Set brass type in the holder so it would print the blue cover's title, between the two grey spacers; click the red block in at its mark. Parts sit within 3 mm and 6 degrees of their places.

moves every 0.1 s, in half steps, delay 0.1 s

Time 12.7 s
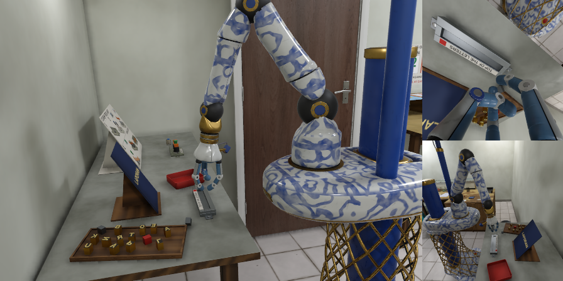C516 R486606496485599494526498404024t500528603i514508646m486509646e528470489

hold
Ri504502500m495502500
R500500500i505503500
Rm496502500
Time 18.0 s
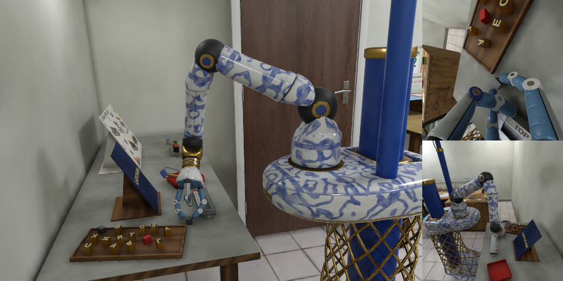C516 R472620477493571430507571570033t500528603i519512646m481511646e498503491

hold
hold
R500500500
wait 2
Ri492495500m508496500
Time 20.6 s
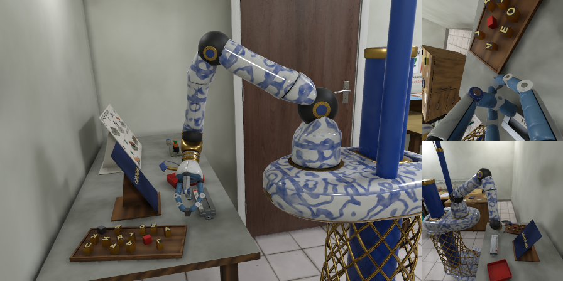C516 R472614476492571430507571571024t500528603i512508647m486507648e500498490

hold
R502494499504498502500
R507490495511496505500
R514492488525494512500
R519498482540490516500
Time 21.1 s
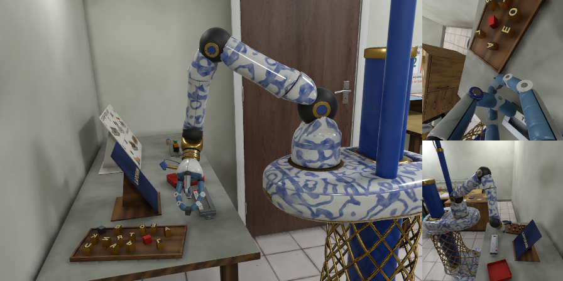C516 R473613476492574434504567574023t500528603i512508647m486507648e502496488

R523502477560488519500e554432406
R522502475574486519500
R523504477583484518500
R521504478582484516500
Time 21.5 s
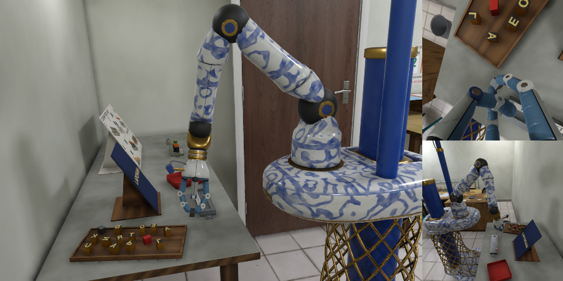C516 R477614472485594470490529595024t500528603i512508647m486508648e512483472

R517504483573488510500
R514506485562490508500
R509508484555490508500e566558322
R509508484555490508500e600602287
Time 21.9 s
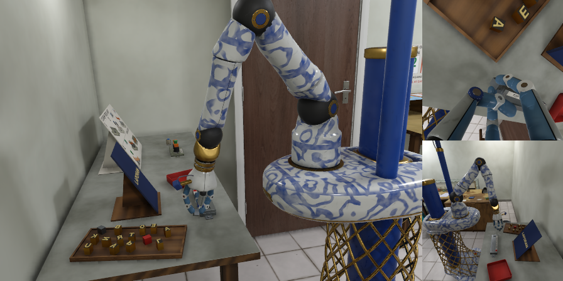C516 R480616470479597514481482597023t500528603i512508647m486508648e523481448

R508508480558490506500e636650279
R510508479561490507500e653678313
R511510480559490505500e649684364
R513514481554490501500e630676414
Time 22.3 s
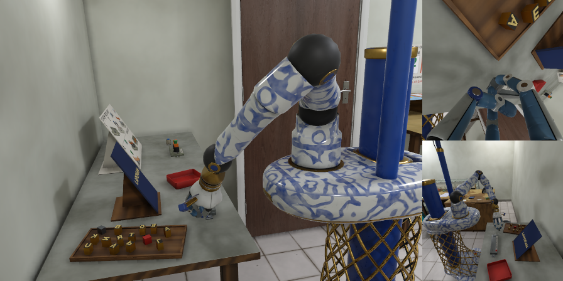C516 R483618467474583549476446580024t500528603i512508647m486508648e546506408

R511520485539492500500e587628457
R507522493519494499500e540570484
R502514499e514528495
R502506499502500499500e502506499
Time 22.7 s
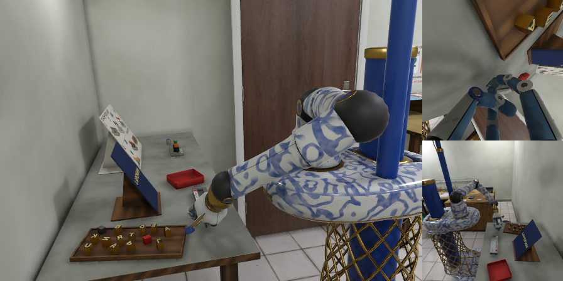C516 R485622465472571565472429565024t500528603i512508647m486508648e564532396

hold
hold
R500510503
R498518501
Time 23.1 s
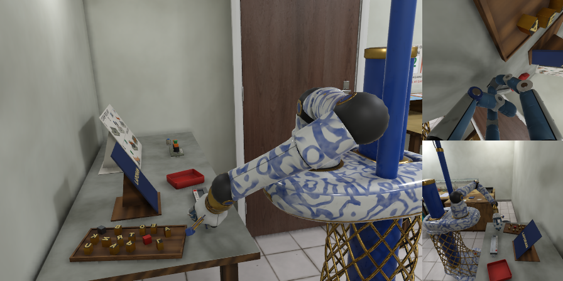C516 R486623465472570565472429564023t500528603i512508647m486508648e564533396

R498516501
hold
hold
hold
R500500500
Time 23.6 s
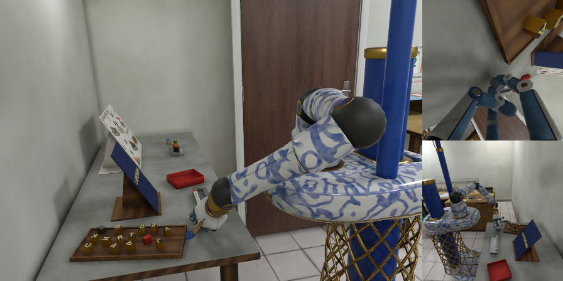C516 R485625465472570565472429564024t500528603i512508647m486508648e563535396

R500502500
R500504500
R500504500
R500504500
R500504500
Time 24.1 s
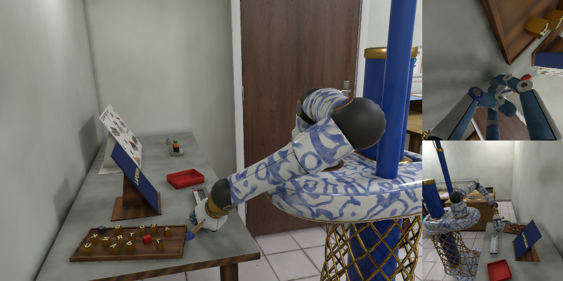C516 R485626465472570565472429565023t500528603i512508647m486508648e563535396

R500504500
R500504500
R500504500
R500506500
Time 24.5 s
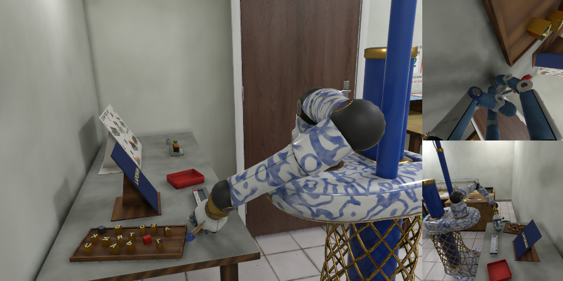C516 R485627465472570565472429565023t500528603i512508647m486508648e563536396

hold
hold
hold
Ri510506500m492505500
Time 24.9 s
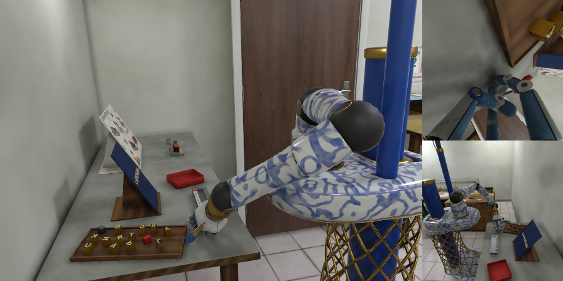C516 R485628465472570565472429564024t500528603i512508647m486508648e563537396

Ri509505499m489506500
Ri509505498m490506499
Ri506503500m495503500
Ri501500501m501500500
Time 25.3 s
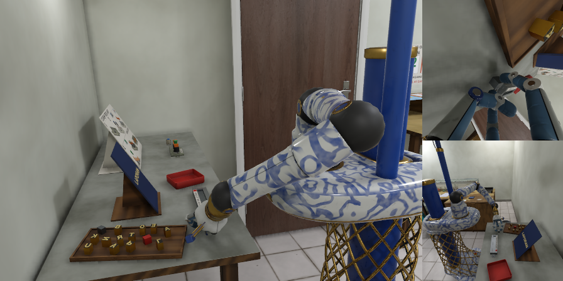C516 R485628465472570565472429565037t500528603i521512645m477513647e563536396

Ri499499501m504498500
hold
Ri498499500
Ri499499500
hold
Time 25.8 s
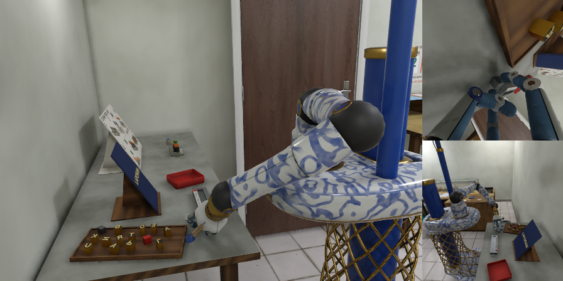C516 R485628465472570565472429565034t500528603i520512646m480511647e563536396

hold
R502492496
R504484495
R504478492
R504474492
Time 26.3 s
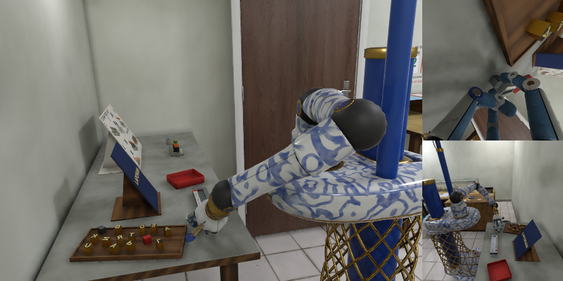C516 R486626464472571565472429565034t500528603i520511646m480511647e564535396

R505472489
R503476491
R502486496
hold
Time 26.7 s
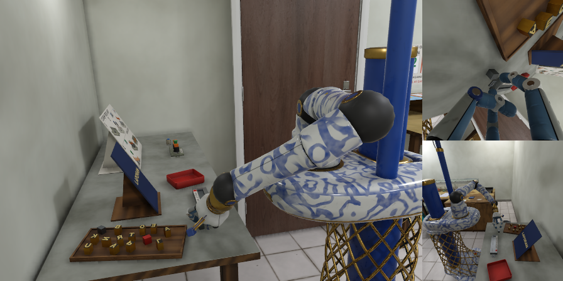C516 R487621462472571565471429565034t500528603i520511646m480511647e567532396

R500500500
hold
Ri501501500m499501500
hold
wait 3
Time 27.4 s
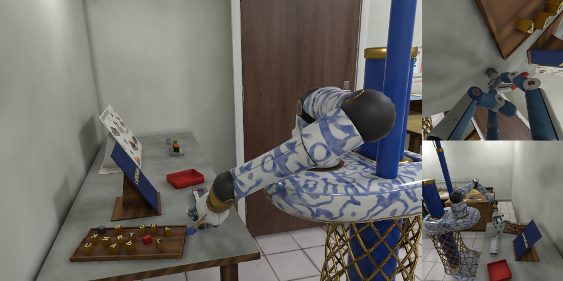C516 R487620462472570565472429564035t500528603i521512646m479512647e567532396

hold
hold
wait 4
R500488500
R501478502499498498500
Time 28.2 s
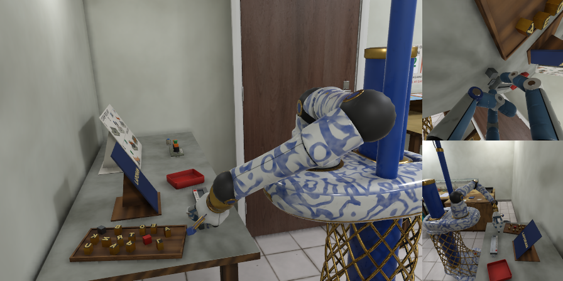C516 R487620462472570565472429564035t500528603i521512646m479512647e567532396

R499480506500486486500
R494488512499472471500
R494494516494456453500
R495496518486442441500
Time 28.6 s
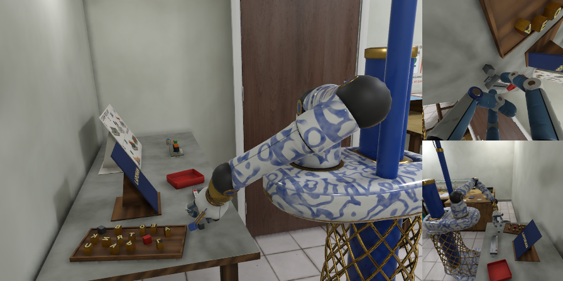C516 R486617463473573562458433561035t500528603i521512646m479512647e564523398

R496498515478434440500
R495498513473430443500
R496498512469428448500
R496498512467424452500
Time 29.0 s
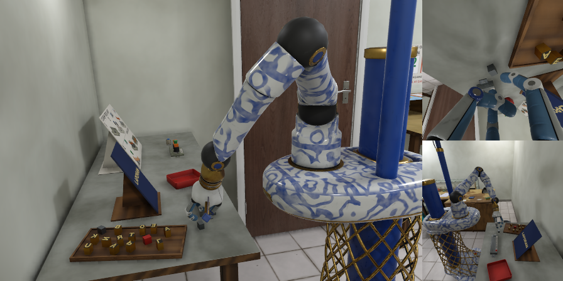C516 R485617465482590541414466538035t500528603i521512646m479512647e539495418

R496498512464422459500
R495496513464422466500
R494496512470430477500
R495496511477442484500
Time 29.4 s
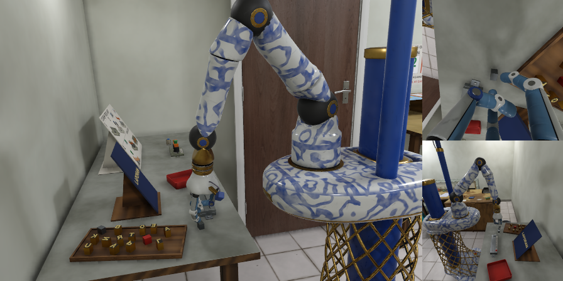C516 R484616467495599512401496489035t500528603i521512646m479512647e521480454

R495498511486464490500
R496500512492482496500
R499502508496492498500
hold
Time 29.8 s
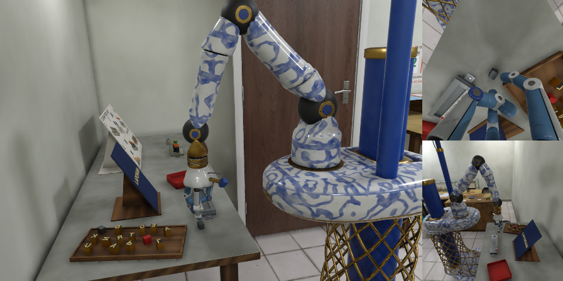C516 R483615469499600500408499460035t500528603i521512646m479512647e517479470

hold
hold
R509512499
R514526500
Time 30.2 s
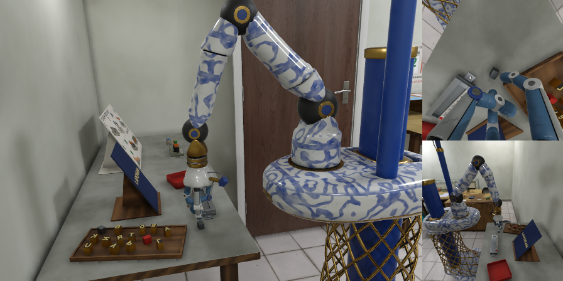C516 R483615470500600500409500459035t500528603i521512646m479512647e517479471

R510532500
R506532501
R500524500
R500518500
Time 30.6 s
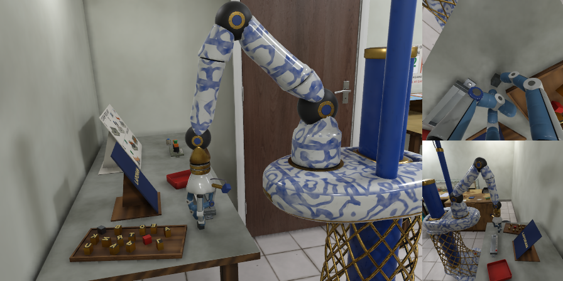C516 R485621470500600500409500459035t500528603i521512646m479512647e513482471

R500510500
hold
R500502500
hold
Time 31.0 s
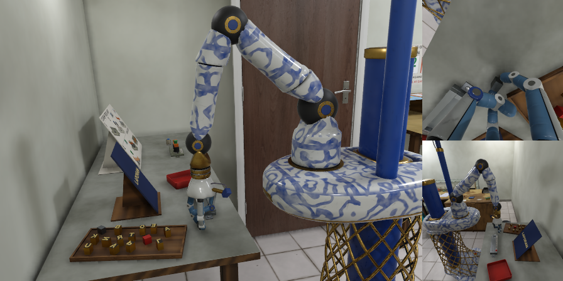C516 R485624470500600500409500459035t500528603i521512646m479512647e511484471

hold
hold
Ri494496500m506496500
hold
hold
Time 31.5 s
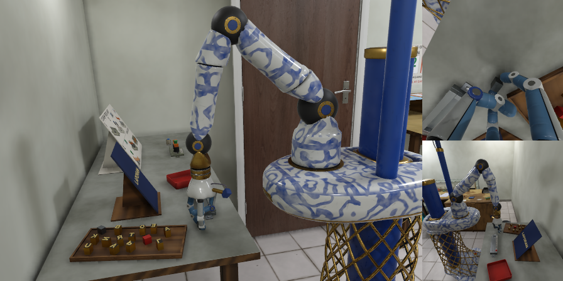C516 R485624470500600500409500459034t500528603i520512647m480512647e511484471

Ri497498500m504498499
Ri495498499m506498498
Ri493498498m507498497
Ri491497498m509498497
Ri490498497m510498496
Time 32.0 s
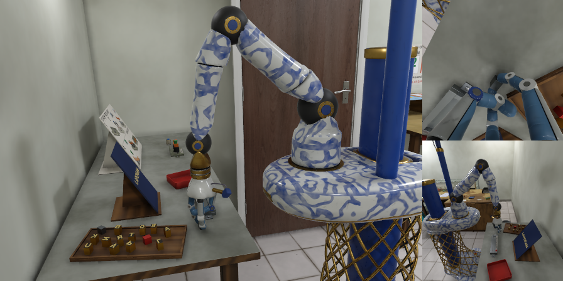C516 R485624470500600500409500459028t500528603i517509647m483509647e511484471

Ri489498496m512499495
Ri488499495m513499495
hold
hold
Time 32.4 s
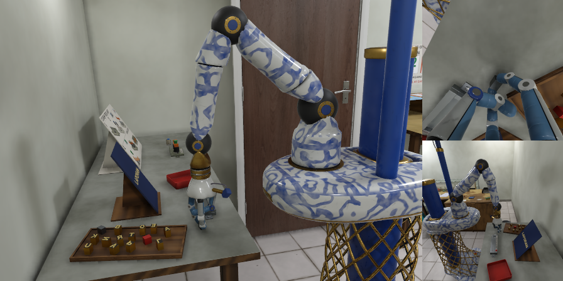C516 R485624470500600500409500459027t500528603i516508647m484508647e511484471

R500488500
R501476502500496500500
R502460506501482502500
R501448516500462503500e539462514
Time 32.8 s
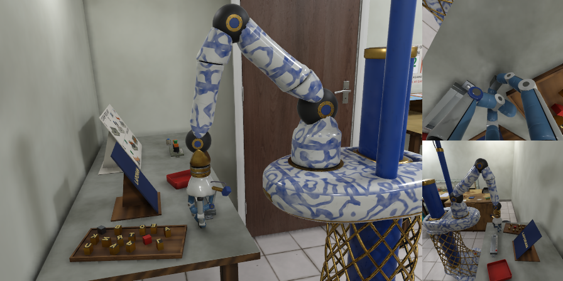C516 R485622470500600500409500458027t500528603i516508647m484509647e512483471

R500446532499438506500e543460538
R503452547499420508500
R503462554501412512500
R504468555502410513500
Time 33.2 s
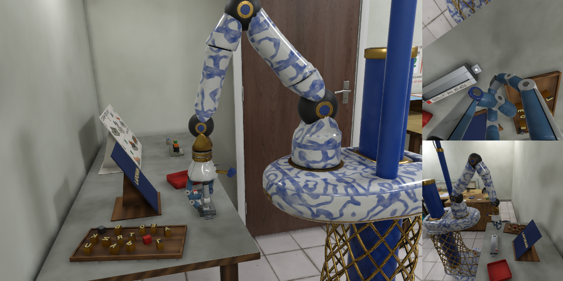C516 R485612476495600499433496426027t500528603i516508647m484509647e521475479

R504476558505410514500
R503482561508412514500
R504492558508424511500
R504502551506442508500
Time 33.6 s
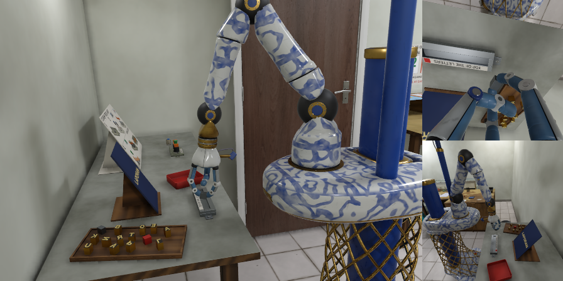C516 R486606488487599497492496400027t500528603i516508647m484509647e529471493

R505514531503464505500
R502520510502484503500
R500516500501494502500
hold
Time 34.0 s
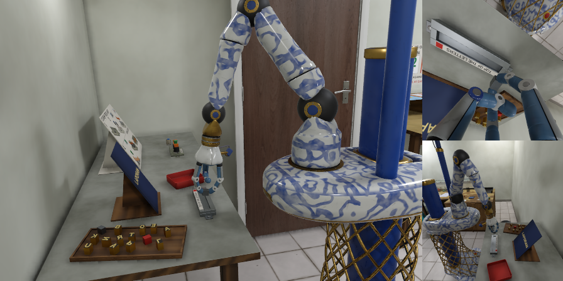C516 R486608495484599496521499402027t500528603i516508647m484509647e529472501

hold
R502498499
R502500499
R500512500502502499500
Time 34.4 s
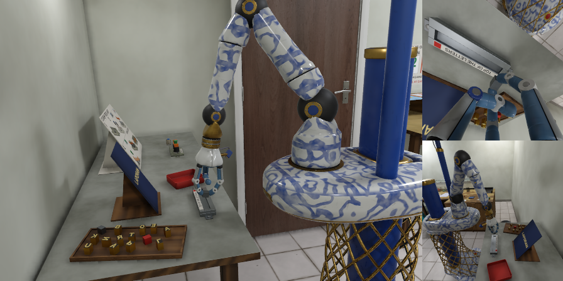C516 R486609495483599496522499402027t500528603i516508647m484509647e529473501

R500526503502504499500
R500532503500504500500
R501530502
R503524500
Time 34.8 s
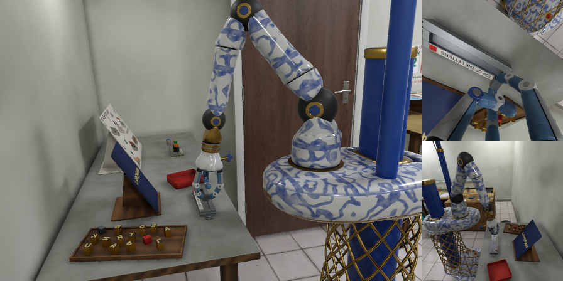C516 R486614496484599496520500402027t500528603i516508647m484509647e524475500

R500516497
R500512497
R500508497
R502506499
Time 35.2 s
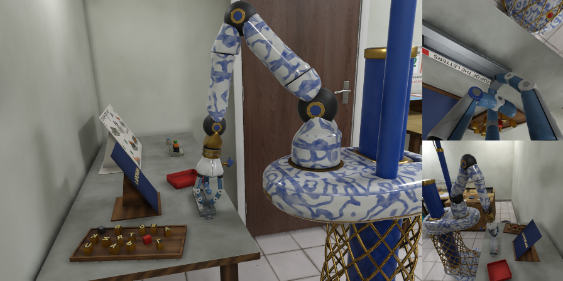C516 R487618495484599496520499402027t500528603i516508647m484509647e520478499

R503504498
R505502497
R505500497
R502500499501502492500
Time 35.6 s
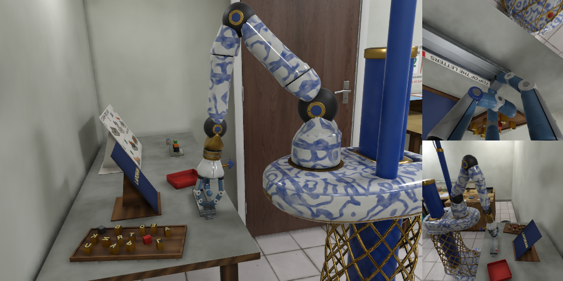C516 R487619495484599496520500402027t500528603i516508647m484509647e519479498

R497502500503502483500
R494504499505500479500
R494504499503500481500i499501499m502500500
R496502498503500483500i498501498m503500499
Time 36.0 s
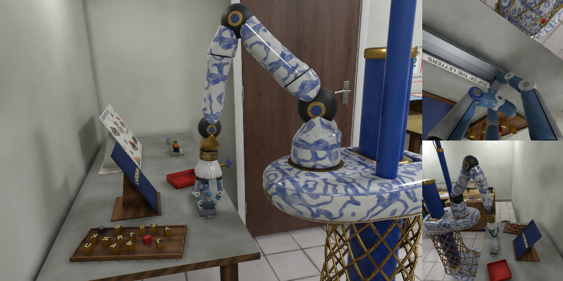C516 R487619495493600498519500402027t500528603i516508647m484509647e517480498

R497500500504500488500i497501497m505500498
Ri495501497m507499497
R500500500500500497500i494500497m509499496
Ri492499498m510498496
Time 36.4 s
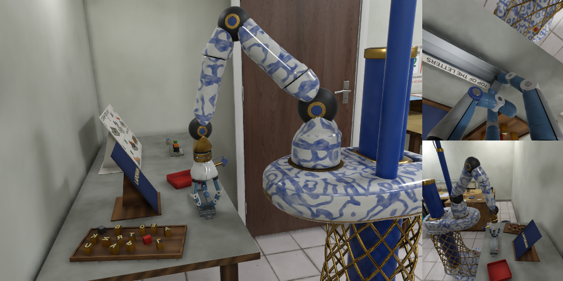C516 R486620494501600500519500402028t500528603i517509646m483509647e516482497

hold
Ri506504500m494504500
Ri510506499m489506500
Ri509505498m489506499
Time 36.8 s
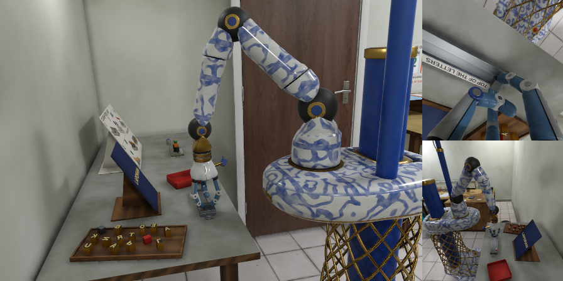C516 R486620494502600500519500402029t500528603i517510646m483509647e515482498

Ri506503499m493504500
Ri499500501m501500500
Ri497498502m504498501
Rm505498500
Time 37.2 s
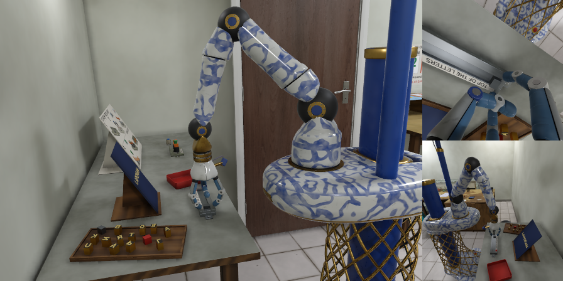C516 R487620494502600500519500402042t500528603i525514645m474515646e515482498

Rm503498500
Rm502499500
Ri499500500
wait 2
R500490500
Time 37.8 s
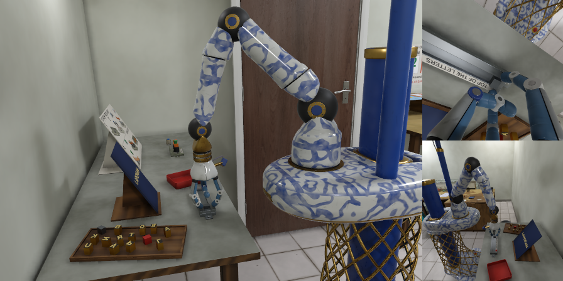C516 R486620494502600500519500402036t500528603i522513647m478512647e515482498

R497476500
R486460490500502500500
R471448479500504500500
R445438463501508502500
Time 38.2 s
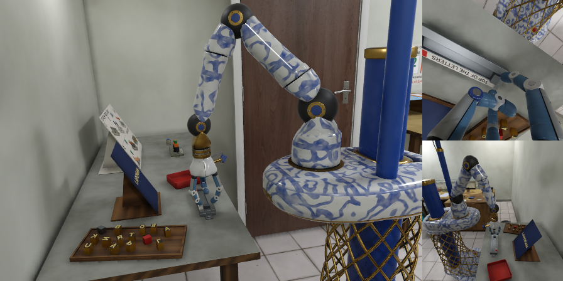C516 R485615494502600500519500402036t500528603i521513647m479512647e518479498

R424434450500512503500
R410440441500514503500
R405448437501516502500
R402458432500518500500
